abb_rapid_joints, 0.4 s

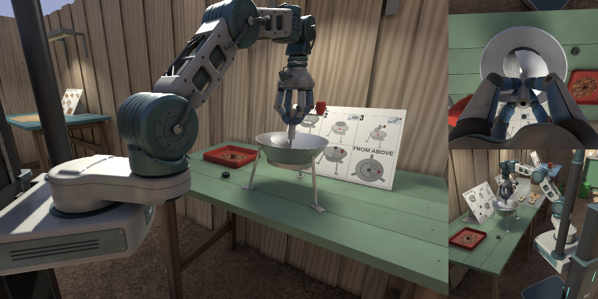R joints 24 -55 38 54 -1 88 -52, 618 181 251, 0 0 -100, 10 100 0, 14, tips 0 -17 156, 17 0 157, 0 16 156, -16 0 156. Torso joints 547. Base. Camera 243 -495 373, 20 94 -29, 98 -21 -1
MoveAbsJ [23.6,-54.8,37.5,54.2,-1.1,88.4,-52.1], vmax, fine, tool0;
g_MoveTo 14.1;
Set_thumb [0.0,-16.7,155.8];
Set_index [16.9,0.0,156.6];
Set_middle [0.0,16.4,156.1];
Set_ring [-16.3,0.0,156.0];
Set_torso [547.4];
Set_base [0.0,0.0,0.0];

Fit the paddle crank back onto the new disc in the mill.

MoveAbsJ [27.1,-59.2,39.5,60.1,0.4,80.3,-52.7], vmax, fine, tool0;
g_MoveTo 0.3;
Set_thumb [0.0,11.1,137.0];
Set_index [-26.1,1.0,120.6];
Set_middle [1.0,-25.5,120.3];
Set_ring [23.7,1.0,123.0];
Set_base [0.2,0.0,0.0];
